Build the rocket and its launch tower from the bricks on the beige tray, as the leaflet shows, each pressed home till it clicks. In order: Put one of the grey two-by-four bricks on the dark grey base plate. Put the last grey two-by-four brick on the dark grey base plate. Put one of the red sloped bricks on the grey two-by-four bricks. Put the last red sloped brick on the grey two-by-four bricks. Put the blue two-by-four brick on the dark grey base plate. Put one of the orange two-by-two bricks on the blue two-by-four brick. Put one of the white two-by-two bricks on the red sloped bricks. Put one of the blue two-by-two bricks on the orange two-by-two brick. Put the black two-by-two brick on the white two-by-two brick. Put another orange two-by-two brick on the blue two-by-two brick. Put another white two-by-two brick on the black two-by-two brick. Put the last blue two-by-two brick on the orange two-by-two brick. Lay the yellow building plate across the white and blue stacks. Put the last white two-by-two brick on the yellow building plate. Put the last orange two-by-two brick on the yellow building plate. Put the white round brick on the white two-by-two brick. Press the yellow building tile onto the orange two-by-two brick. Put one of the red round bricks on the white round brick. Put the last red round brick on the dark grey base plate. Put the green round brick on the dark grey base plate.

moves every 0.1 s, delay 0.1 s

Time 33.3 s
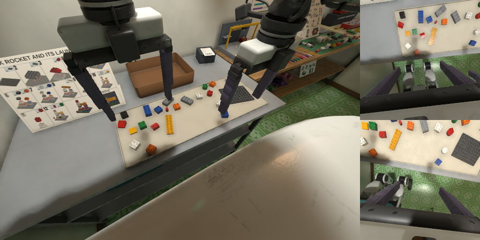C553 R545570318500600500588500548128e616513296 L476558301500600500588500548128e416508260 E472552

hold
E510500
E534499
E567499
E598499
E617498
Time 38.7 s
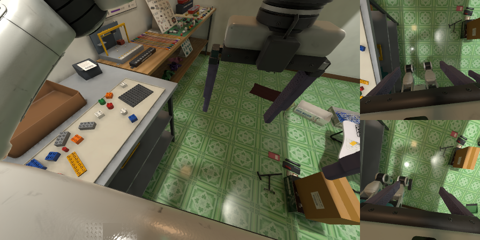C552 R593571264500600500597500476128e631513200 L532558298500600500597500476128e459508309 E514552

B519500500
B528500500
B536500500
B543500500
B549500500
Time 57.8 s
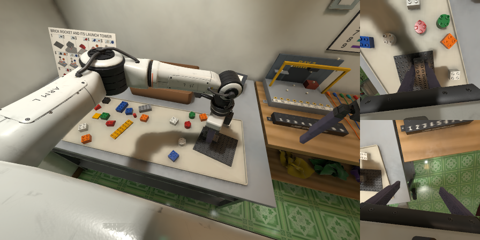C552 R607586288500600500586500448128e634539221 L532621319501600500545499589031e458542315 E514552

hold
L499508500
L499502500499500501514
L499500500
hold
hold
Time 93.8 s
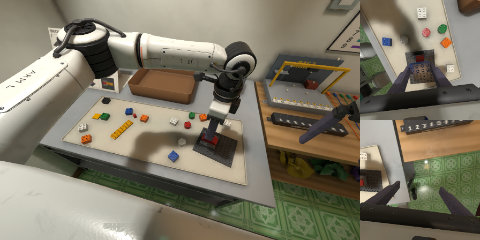C552 R607587288500600500586500448128e634540221 L535603312498600499543501590063e461531313 E514552

L541521480
L527531488501501499500
L513531495
L503525499500501499500
L499515500
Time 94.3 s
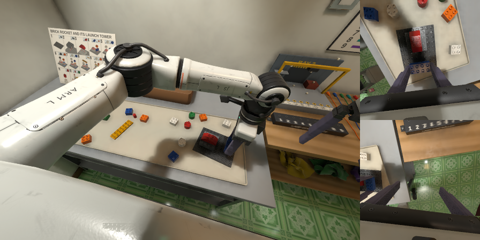C552 R607587288500600500586500448128e634540221 L548615306499600500545501589063e474537308 E514552

L499505501
hold
hold
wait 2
L500504500
L500508499500500499500
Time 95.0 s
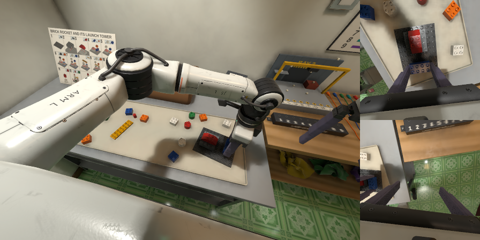C552 R607587288500600500586500448128e634540221 L548618306499600500545501589063e474539308 E514552

L500507499
L499503501
L499502500
hold
hold
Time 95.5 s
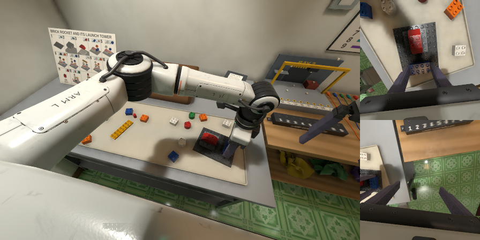C552 R607587288500600500586500448128e634540221 L548620306500600500545500589063e474540309 E514552

L500503499
L500507499
L499511499
L499515499
L499518499
L499516499
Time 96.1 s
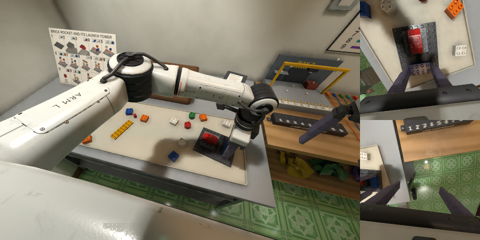C552 R607587288500600500586500448128e634540221 L548621306500600500545500589063e474541309 E514552

hold
hold
L499508499
L500501500500500500514
L500500500
L500499500
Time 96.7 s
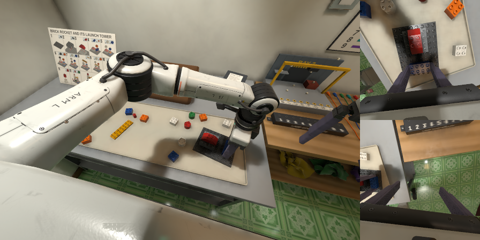C552 R607587288500600500586500448128e634540221 L548621306500600500545500589075e474541309 E514552

hold
L500497500
L499485500
R498501501 L496472500500501500472
R488504509500503500500 L481467503500503501500
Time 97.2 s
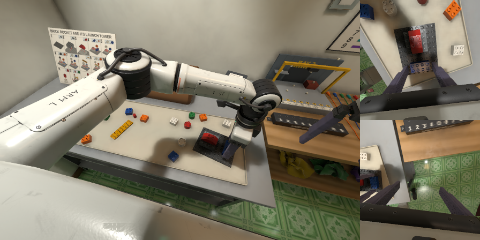C552 R607587288500600500586500448128e634540221 L547614306500600500546500589077e472537309 E514552

R477507518500507500460 L464469506499506501500
R466511526500510500460 L449481509499507500500
R459513531500512500460 L441493510500508500500
R455514535500513500500 L438500511500508501500
R454514537501513501500e478506547 L438503511499508501500e440497504
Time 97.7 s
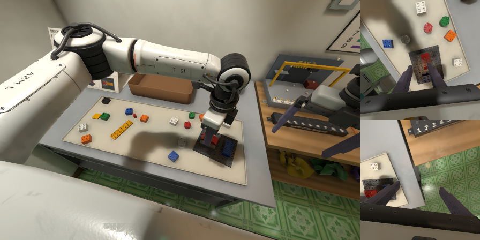C552 R588593302500600499574499433111e627545242 L520605310501600501557499582049e445531316 E514552

R453515537501513501460e477498543 L438504510499508501500e439498499
R453514536501513500460e472498543 L438504510499508501500e439500493
R453514537501513500477 L437504510499508501500e441502488
R453515537501513501500 L437504510499508501500e440501482
R453515537501514501500 L438504510500508501500
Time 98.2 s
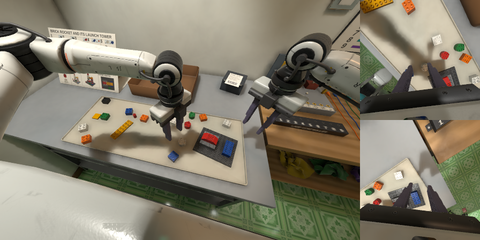C552 R562600322500600499555499416048e610546266 L487607316501600500569499573049e411531311 E514552

R453514537501514500500 L438503510500507501500
R452514537501513500500 L438503510500507501500
R453515537501513500500 L438503510500508501500
R457515535502513500500 L438503510499508501500e459502463
R461516531502511500500 L439503510499508501500e463500461
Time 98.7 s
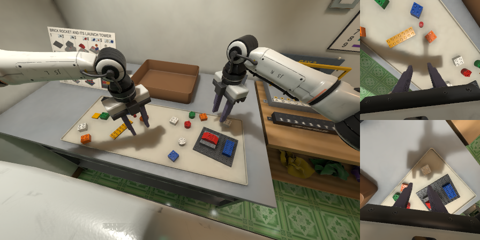C552 R536609341500600498532498405048e582547282 L453608321501600500579500562049e383533292 E514552

R472519523502508501500 L439503511500508501500
R483521515501505501500 L439503511500508501500
R494513508 L439503510500507501500
R498505503 L439503510500507501500
R500501500501500500500 L439503510501508501500
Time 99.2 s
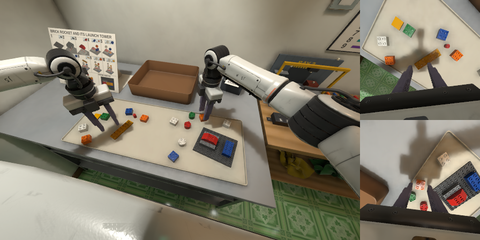C552 R527617348499600499524499403048e568549285 L419610326501600499587500550049e369536270 E514552

L440503510501508501500
R501500500 L443505510500508501500
L449508509500507501500
L461512506500505501500
L474515504500503501500
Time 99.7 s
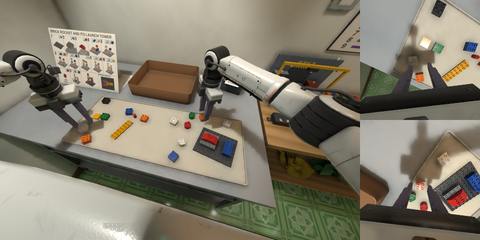C552 R527617348500600500524500403048e569549285 L392613331501600500592499539049e366536261 E514552

L487510502
L497504501
hold
hold
R500506500
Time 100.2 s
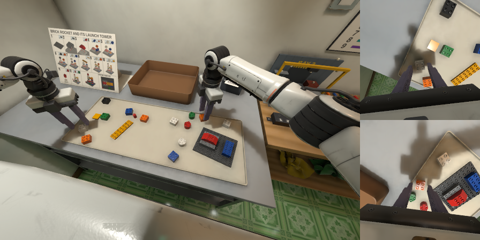C552 R527617348499600500524500403048e569549285 L387617331500600499593500537049e366537261 E514552

R500512500
R500513500
R500510500
R500506500
hold
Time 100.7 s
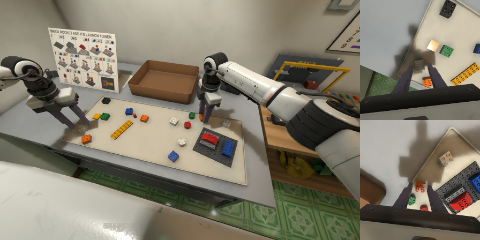C552 R528622348499600499524500403048e568552285 L387617331500600499593500537049e366537261 E514552

hold
R500500500501500500460
R500500500501500500460
R500500500500500500460
R500500500
